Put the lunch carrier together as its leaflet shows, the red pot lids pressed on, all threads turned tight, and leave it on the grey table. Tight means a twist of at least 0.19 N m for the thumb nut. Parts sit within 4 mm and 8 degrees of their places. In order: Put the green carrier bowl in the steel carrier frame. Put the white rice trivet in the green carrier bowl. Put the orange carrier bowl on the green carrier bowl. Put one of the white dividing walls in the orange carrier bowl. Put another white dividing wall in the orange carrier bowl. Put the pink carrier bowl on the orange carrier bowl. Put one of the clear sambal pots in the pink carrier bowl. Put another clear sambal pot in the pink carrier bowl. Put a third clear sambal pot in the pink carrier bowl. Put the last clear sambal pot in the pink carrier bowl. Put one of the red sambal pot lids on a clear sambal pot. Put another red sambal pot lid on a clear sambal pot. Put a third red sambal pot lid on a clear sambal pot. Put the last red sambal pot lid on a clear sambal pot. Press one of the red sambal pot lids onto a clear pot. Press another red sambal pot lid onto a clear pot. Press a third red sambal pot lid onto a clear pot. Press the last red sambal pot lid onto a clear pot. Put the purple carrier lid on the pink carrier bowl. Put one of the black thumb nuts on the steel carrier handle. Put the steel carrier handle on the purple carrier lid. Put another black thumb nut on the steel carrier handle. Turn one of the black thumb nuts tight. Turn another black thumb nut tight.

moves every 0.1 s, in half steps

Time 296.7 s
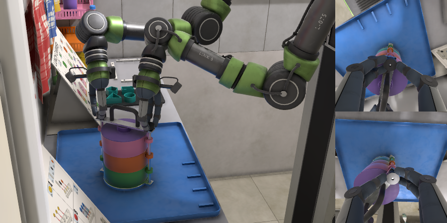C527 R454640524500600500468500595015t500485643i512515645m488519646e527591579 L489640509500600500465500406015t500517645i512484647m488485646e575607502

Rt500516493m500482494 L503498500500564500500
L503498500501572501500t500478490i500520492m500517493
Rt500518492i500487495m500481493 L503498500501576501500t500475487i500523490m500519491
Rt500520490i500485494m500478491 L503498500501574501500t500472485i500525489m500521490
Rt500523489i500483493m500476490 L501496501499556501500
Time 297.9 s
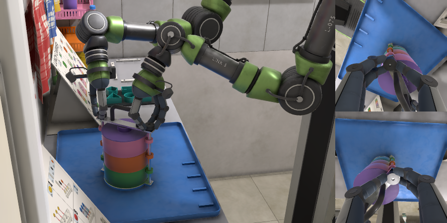C527 R455640524500600500468500595013t500486643i512512645m488519646e527591579 L489640509500600500421500439015t500517644i512483647m488486646e583609499

L503496500500478500500t500501500i500499500m500499500
L503498500500456500500t500502500i500498500m500497500
Rt500521490i500486495m500475490 L503498500500436500500t500502500i500497500m500496500
Rt500516493i500491497m500480492 L503498500500426500500t500505500i500495500m500493500
L503498500499420501500t500504500i500495499m500492500
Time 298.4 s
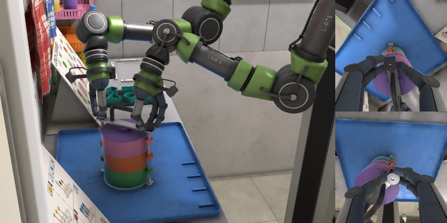C527 R455640524500600500468500595014t500485644i512512645m488519646e527591578 L489640509500600500442501419024t500521645i512479647m488481646e579608501

L503498500499424501500i500497499m500495500
L503498500499444501500
L503498500500468500500
hold
hold
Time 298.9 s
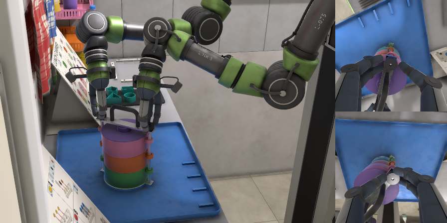C527 R455640524500600500468500595014t500485644i512513645m488519646e527591579 L489640509500600500473500404030t500524645i512476646m488477646e574606503

hold
hold
L504498498t500493500i500508500m500508500
L504498498500502500500t500489500i500511500m500511500
L504498498500504500500t500490500i500511500m500511500
Lt500499499i500500499m500500499
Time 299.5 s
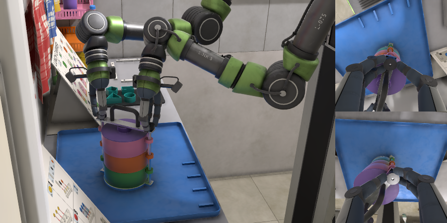C527 R455640524500600500468500595014t500485644i512513645m488519646e527591579 L489639509500600500473500404019t500519646i512482647m488483647e574606502

L506500500499506499500t500489494i500508496m500507496
L504500501499508499500t500478488i500517492m500516492
L503500500500526500500t500474486i500521491m500520491
Rt500518492i500490496m500479491 L503498500500548500500i500521491
Rt500520490i500488495m500477490 L503498500500564500500t500475487i500523490m500520491
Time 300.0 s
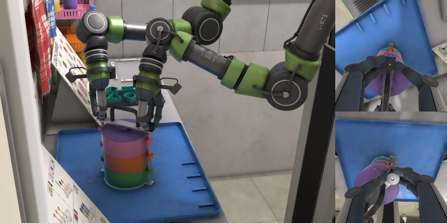C527 R455640524500600500468500595014t500485644i512512645m488519646e527591579 L489640509501600500458500409015t500516643i512482646m488485645e576607502

Rt500516493i500491496m500480492 L504498501500574500500m500519492
Rt500519491i500489495m500478491 L503498500499576501500
Rt500522489i500487494m500476489 L503498500500574503500
Rt500524487i500485493m500474488 L503496500500556503500
Li500524490m500515494
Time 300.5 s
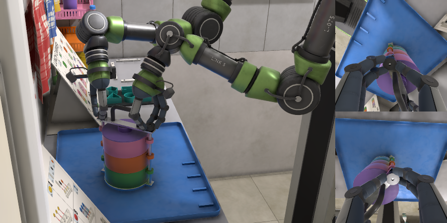C527 R455640524500600500468500595013t500485644i512511645m488519646e527591579 L489640509500600500425500434014t500516643i512482646m488488644e582608500

Rt500525487i500486494m500473488
L506498500i500525489m500512495
hold
hold
R502494504500498500500t500519491i500490496m500479492 L506498500500500500500t500481491i500520492m500509496
R504494507500496500500t500507498i500497499m500493498 Lt500493498i500507498m500503499
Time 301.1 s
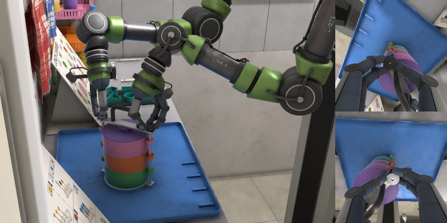C527 R455640524500600500468500595013t500485644i512511645m488519646e527591579 L489640509500600500421500439014t500516643i512481646m488490645e583609499

R504494507500498500500t500499500i500501500m500501500 L506498500500506500500t500501500i500499500m500499500
R504496504500500500500t500498500i500502500m500502500 L506498500500514500500t500502500i500498500m500498500
R503496503500502500500t500498500i500503500m500503500 L506498500500520500500t500503500i500497500m500497500
R504498501t500497500i500504500m500504500 L504498498500522500500t500503500i500496500m500495500
Rt500494500i500510501m500505500 L504498498500522500500t500506501m500488501
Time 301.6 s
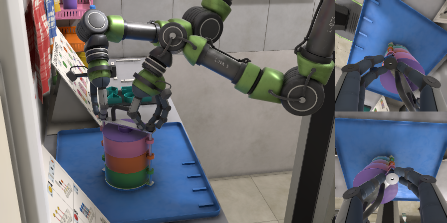C527 R455639525500600500468500595022t500480644i512515645m488523646e527591579 L489640509500600500415500447023t500521644i512477647m488486645e584609499

Rt500495501i500509501m500503500 L501498499500520500500t500506501i500498500m500487501
Rt500496501i500507501m500501500 L503498500500516500500t500503501m500488501
Lt500501501m500496501
Lm500500501
Rt500499500i500501500
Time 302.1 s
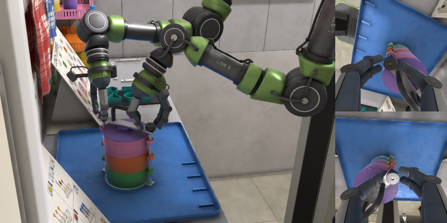C527 R455639525500600500468500595032t500475645i512523646m488525646e527592579 L489639509500600500411500455033t500525645i512476647m488475647e585609498

hold
Lm500501500
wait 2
R506500503t500508500i500492500m500492500 L501500499t500491500i500508500m500509500
R510500504499502501500t500512500i500489500m500489500 L503500497t500488500i500512500m500512500
R510500504499504501500t500512500i500489500m500488500 L504500496t500489500i500512500m500512500
Rt500502499i500499499m500498499 Lt500493497i500505498m500505498
R506498503500506500500t500512493i500492496m500490495 Lt500483491i500514494m500512494
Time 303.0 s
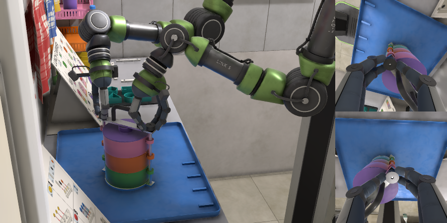C527 R456639525500600499469500595019t500482646i512517647m488519647e529593580 L489639509500600500411500455018t500518647i512482648m488483648e586609498

R504500501500510500500t500523487i500484492m500482491 Lt500474485i500521490m500519490
R503498500500528500500t500526485i500480491m500478490 Lt500474485i500521490
R501496499500548500500t500525487 Li500522490m500519491
R503496500500564500500t500525487m500476490
R503496500500572500500i500483493 Li500523490
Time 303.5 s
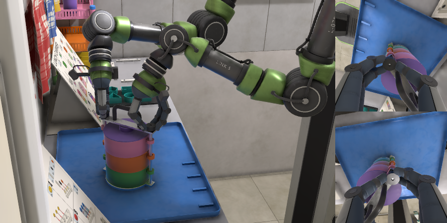C527 R456640525500600500485500599014t500485643i512513645m488519646e532595581 L489640509501600500411501455015t500516644i512482646m488485646e586609498

R503498500499574501500
R503498497499572501500i500485494m500473489
R503498497499554501500
hold
Rt500523488i500488494m500471487
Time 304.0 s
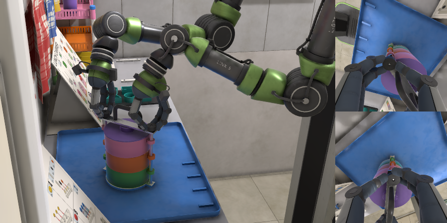C527 R456639525500600500529500596012t500486643i512510644m488521647e537598582 L490640509501600500411501455014t500515643i512481646m488486645e586609498

R506500497500506500500
Lt500476488i500524489m500517493
Ri500491496
R507498498
L501496501500502503500
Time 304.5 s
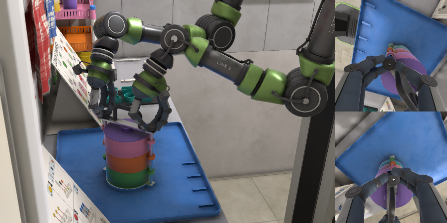C527 R456639525500600500533500594011t500487643i512509644m488521646e537598582 L490640508501600500411501455014t500515643i512481646m488486645e586609498

L501496501500512503500
L500496503500524503500
L499496501499534501500
Rt500522489m500470486 L499496501499538501500
L499496501501540501500t500477488i500526488
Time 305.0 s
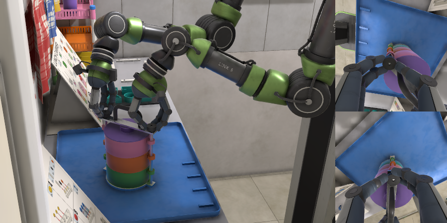C527 R456639525500600500533500594012t500487643i512509644m488521646e537598582 L489640509501600499404500471013t500514643i512480646m488487645e587609498

L501496501501538501500
L501496501501530501500
Li500527488m500514494
hold
hold
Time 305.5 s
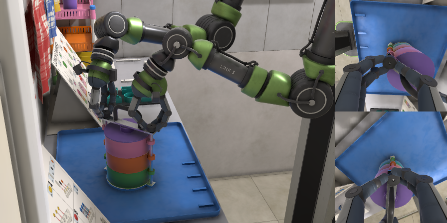C527 R456639525500600500533500594012t500487643i512509644m488521646e537598582 L489640509500600500401500485013t500514643i512480646m488489645e588609497

hold
R504498498t500517492i500494497m500476490 Lt500483492i500522491m500509496
Rt500506498i500498499m500491498 L501494501t500494498i500508498m500503499
R504496498t500499500i500501500m500501500 L501492501t500501500i500499500m500499500
R504494498t500498500i500502500m500502500 Lt500502500i500498500m500498500
Rt500497500i500502500m500502500 L501492501t500503500i500498500m500497500
R503492500t500496500i500503500m500503500 L501492501t500504500i500497500m500496500
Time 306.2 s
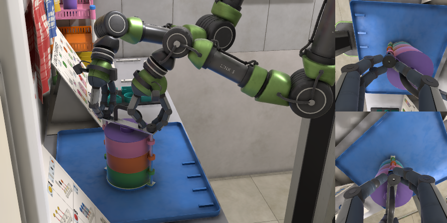C527 R456639525500600500533500594019t500483643i512513645m488525647e537598582 L489639509500600500401500486020t500517644i512476647m488485645e588609497

R503482500t500492501i500512501m500505500 L503482500t500508501i500495500m500489501
R503466503t500492501i500515501m500505499 L504468498500496500500t500508502m500487501
R506448514500498500500t500493502i500514501m500502500 L511450491500488500500i500499500m500491501
R509434531i500506501m500499500 L518438484500476500500t500503501i500502500m500497501
R517428557500496500500i500500501m500496500 L533434471500462500500t500502500
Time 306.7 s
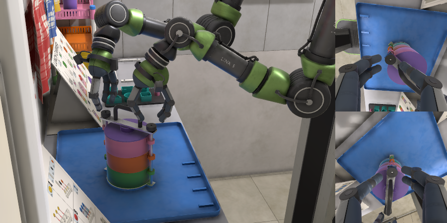C527 R457632526500600500532500595038t500474645i512528646m488529647e537598582 L490633508500600500402500481035t500526646i512473647m488473647e587609497

R522430581500494500500t500499500m500497500 L545440458500450500500m500501500
R530440605500492500500i500498500 L559454443500440500500
R532450621500492500500 L566470436499436499500
R535464629501492499500 L563484439499440499500
R534472628501492499500 L553492446499450499500
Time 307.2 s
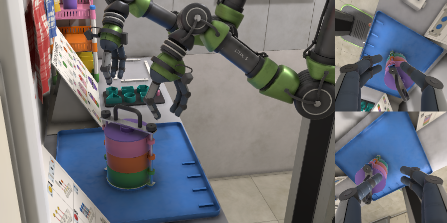C527 R462621549499600499528501596036t500473645i512526647m488526647e541601590 L502624496500600500418500443036t500527645i512474647m488474647e591610496

R532480615501492499500 L537496463499466499500
R527486597
R518490563 L510500493
R511496535
hold
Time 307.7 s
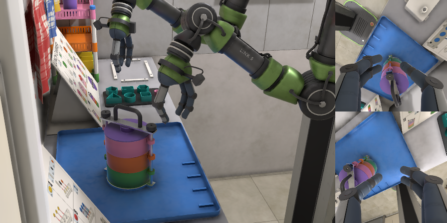C527 R466618564500600499525501597036t500473645i512526647m488526647e545604596 L505624493500600500425500434036t500527645i512474647m488474647e593610496

hold
hold
hold
hold
hold
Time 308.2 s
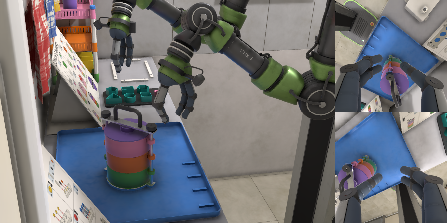C527 R466618564500600500525500597036t500473645i512526647m488526647e545604597 L505624493500600500425500434036t500527645i512474647m488474647e593610496

hold
hold
hold
hold
hold
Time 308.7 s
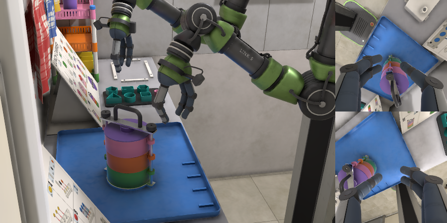C527 R466618564500600500525500597036t500473645i512526647m488526647e545604597 L505624493500600500425500434036t500527645i512474647m488474647e593610496

done
